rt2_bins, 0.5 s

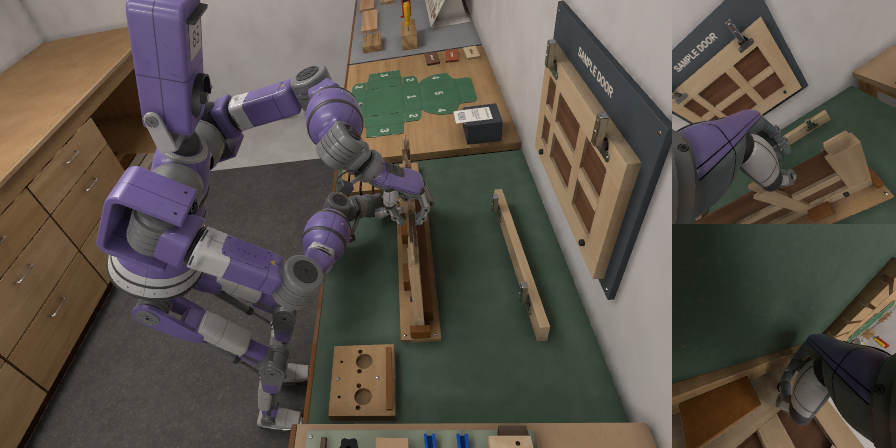R 561 159 42, 99 1 -11, -7 83 -56, 0, tips 17 40 105, 20 50 107, 7 45 63, -11 43 56. L 573 -121 265, 4 0 -100, -100 -6 -4, 22, tips 15 -28 124, 24 -65 125, 7 -65 125, -10 -40 66. Base. Camera 592 -816 908, -18 72 -67, 98 7 -19

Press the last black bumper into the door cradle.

0 109 127 140 128 128 127 254 126 113 136 125 144 138 128 126 134 129 126 133 134 137 136 122 128 126 198 128 128 128 128 128 128 128 128 128 128 128 128 128 128 128
